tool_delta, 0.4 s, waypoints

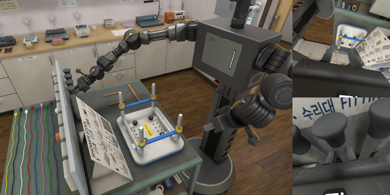R -478 705 962, -79 50 -35, -41 0 91, 29. L 247 517 497, -24 82 52, -91 0 -41, 45. Base. Camera 876, 0 61 79, 100 1 0

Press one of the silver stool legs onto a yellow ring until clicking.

R499501500500500500471 L500500500 B500500500
